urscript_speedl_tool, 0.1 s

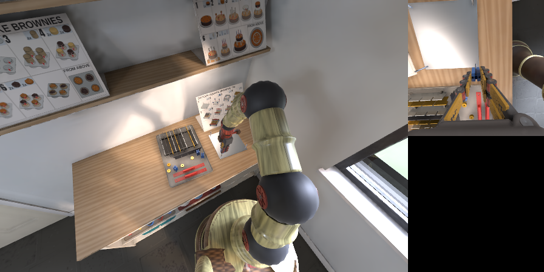R 133 911 516, 0 100 0, 36 0 -93, 21. Base. Camera 1866, 0 83 56, 100 0 0

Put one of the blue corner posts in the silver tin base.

speedl(in_tool([-0.007, -0.006, 0.022, 0.00, 0.00, 0.00]), a=5)
rq_move(233)
set_base([0.000, 0.000, 0.00])
